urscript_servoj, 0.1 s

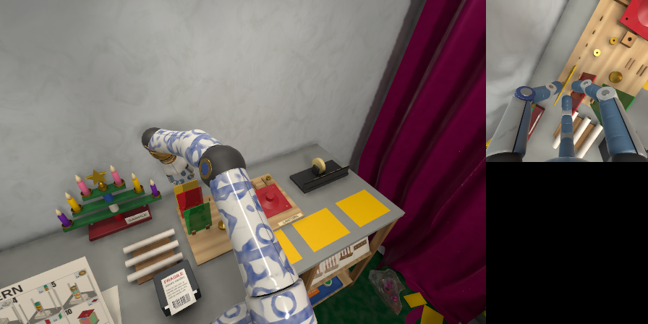R joints 6 60 32 58 -51 65 -148, 723 15 209, 23 -28 -93, -97 -1 -23, 18, tips 0 -17 146, 15 8 147, -15 8 147. Torso joints 581. Base. Camera 17 113 858, 68 -34 -65, -45 -89 0
servoj([0.1128, 1.0427, 0.5530, 1.0054, -0.8981, 1.1284, -2.5848])
rq_move(222)
set_thumb([0.000, -0.017, 0.146])
set_index([0.015, 0.008, 0.147])
set_middle([-0.015, 0.008, 0.147])
set_torso([0.581])
set_base([0.000, 0.000, 0.0000])

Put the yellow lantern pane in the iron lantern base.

servoj([0.1008, 1.0668, 0.5442, 0.9873, -0.9076, 1.1146, -2.5776])
set_thumb([0.000, -0.017, 0.147])
